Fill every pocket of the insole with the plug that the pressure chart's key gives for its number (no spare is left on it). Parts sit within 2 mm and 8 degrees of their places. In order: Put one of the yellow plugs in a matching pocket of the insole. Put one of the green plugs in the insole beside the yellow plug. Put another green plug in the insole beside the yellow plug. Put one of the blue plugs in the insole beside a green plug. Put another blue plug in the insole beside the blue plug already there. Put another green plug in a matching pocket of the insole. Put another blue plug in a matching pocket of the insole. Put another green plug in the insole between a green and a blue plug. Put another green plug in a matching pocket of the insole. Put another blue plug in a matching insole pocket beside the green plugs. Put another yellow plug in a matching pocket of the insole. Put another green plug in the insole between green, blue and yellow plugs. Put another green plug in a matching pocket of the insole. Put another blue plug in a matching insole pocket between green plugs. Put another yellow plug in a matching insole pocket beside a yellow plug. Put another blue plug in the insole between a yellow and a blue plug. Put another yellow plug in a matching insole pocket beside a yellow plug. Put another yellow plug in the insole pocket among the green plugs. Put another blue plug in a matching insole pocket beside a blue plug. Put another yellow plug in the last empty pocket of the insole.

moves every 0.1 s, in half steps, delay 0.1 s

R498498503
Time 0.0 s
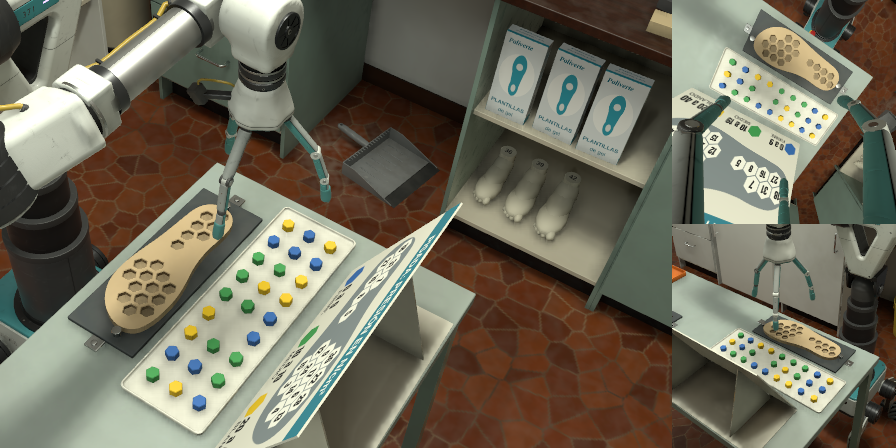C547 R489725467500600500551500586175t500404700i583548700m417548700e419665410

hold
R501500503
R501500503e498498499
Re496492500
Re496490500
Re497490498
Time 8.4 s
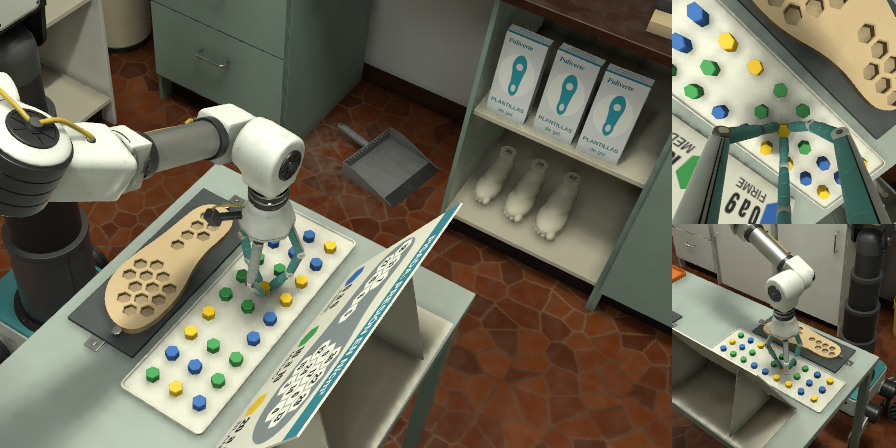C547 R493781470500600500532500595015t500486699i512507700m488507700e425670421

R500490504t500507498m510495496
R500480504
R493470512500502500500
R484464521500506500500
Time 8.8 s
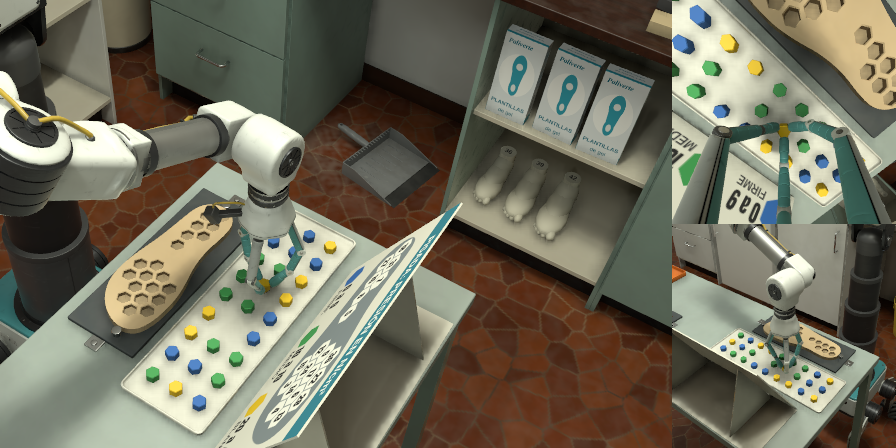C547 R493780470500600500532500595014t500486699i512507699m489507699e425669421

R469468542500508500500
R456476562500510500500
R441486581500512500500
R432494592500512500500e505514510
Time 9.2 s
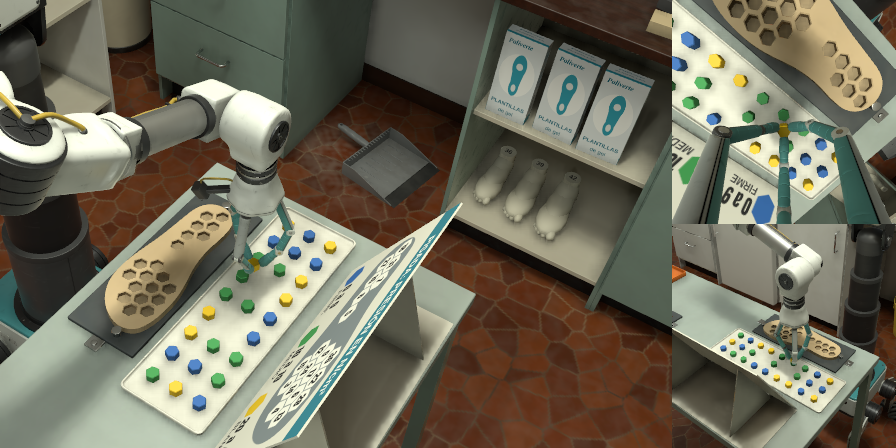C547 R487774478500600500537500593014t500486699i512507699m489507699e425668420

R426498598500512500500e509518515
R428498599500512500500
R433498590500512500500
R441500579502512501500
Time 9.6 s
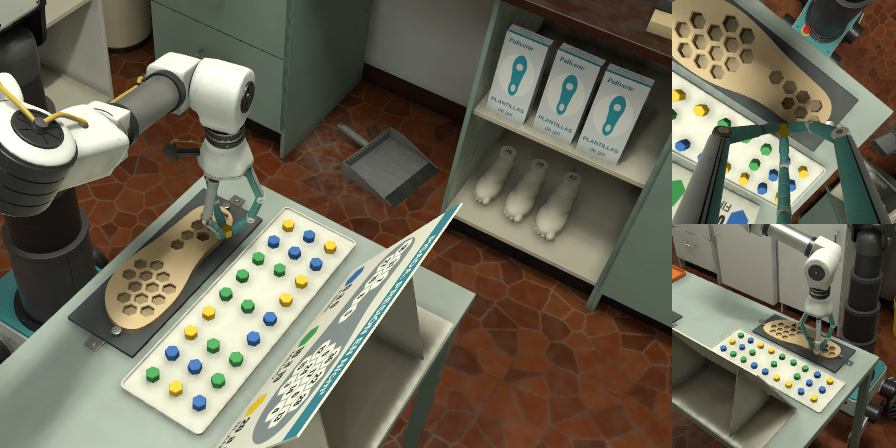C547 R474774495500600500544500590014t500486699i512507699m489507699e426671422

R455502559502512501500
R469506542500510500500
R482504524
hold
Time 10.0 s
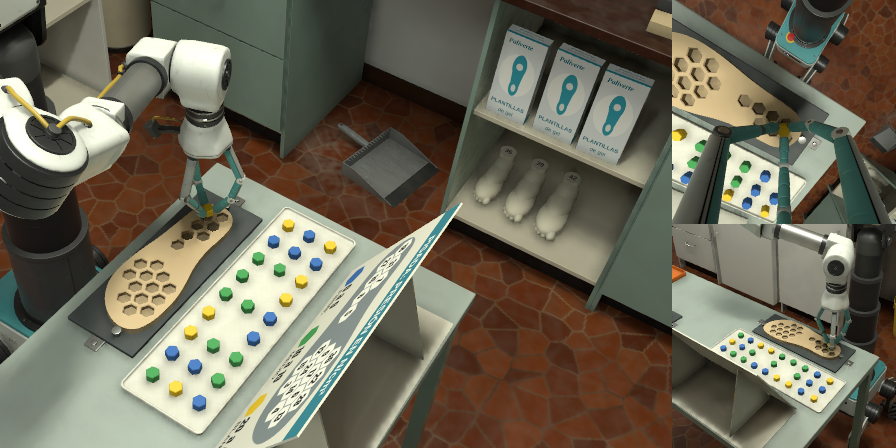C547 R466775505501600500550500586014t500486699i512507699m489507699e428676426

hold
Ri490495496m509494497
hold
R501500503
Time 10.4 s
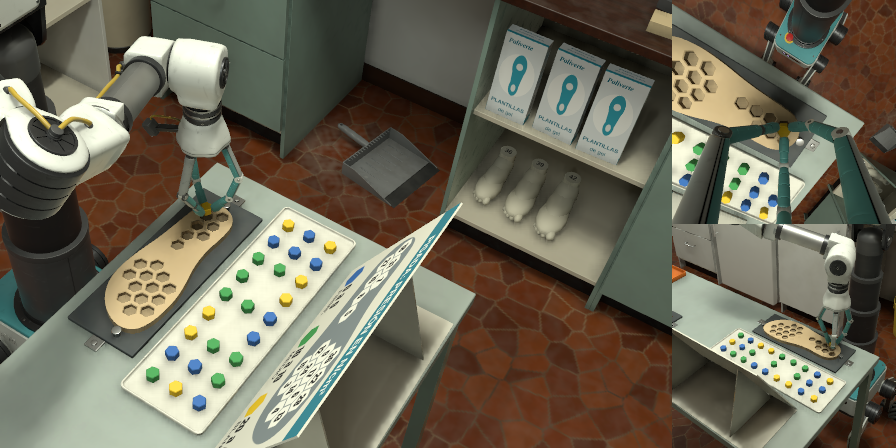C547 R466775506501600500551500586014t500486699i512507699m488507699e428677427

R501506503500502500500
R502512504
R502516501
R502516501
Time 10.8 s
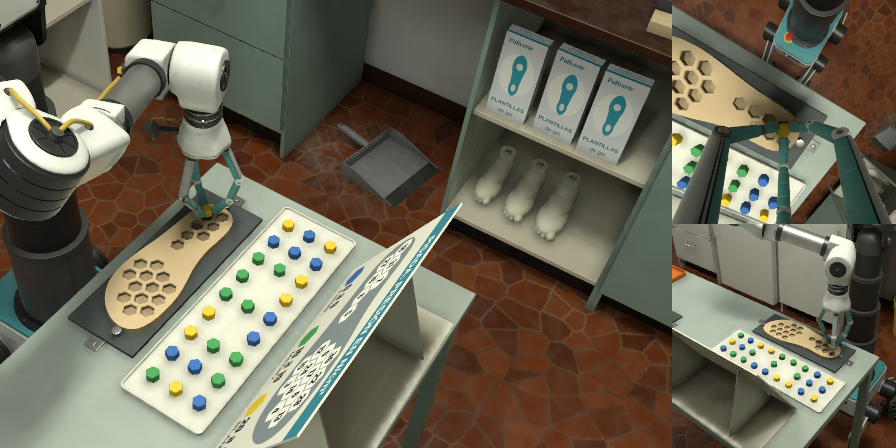C547 R466777506500600500551500586014t500486699i511507699m488506700e428678427

hold
hold
hold
hold
R501500503t500503499i495497498m505497498
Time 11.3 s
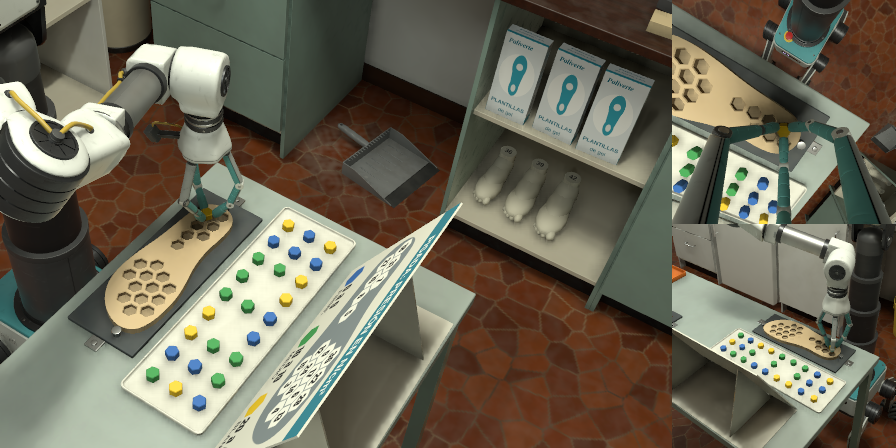C547 R466779506500600500551500586014t500486699i512507699m488506700e428679427

R501502503t500501500i499500500m500500501
Rt500499500i501501500m499500500
R499498502t500499500i501501500m498501500
R503488499t500498500i501501500
